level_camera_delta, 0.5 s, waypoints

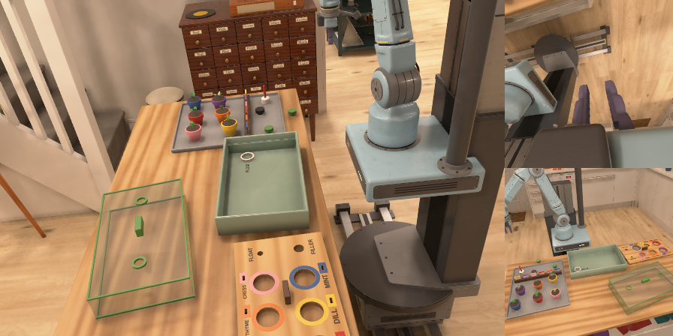R 216 563 1557, 0 100 0, -2 0 100, 22. Base. Camera 760, -6 57 82, 99 11 0

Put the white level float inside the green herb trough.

R327572455500500501500 B500500500
